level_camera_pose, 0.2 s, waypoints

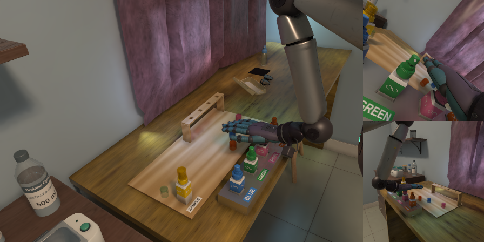R 161 590 716, -35 90 26, -73 -43 52, 30, tips 56 103 74, 27 144 97, 4 153 102, -17 145 97, -40 123 85. Base. Camera 635, -5 54 84, 100 9 0
R540648429465590526427457552030t500500500i500500500m500500500r500500500l500500500 B500500500

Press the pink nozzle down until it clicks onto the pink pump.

R540640430461588527429453552029t501500500i500499501
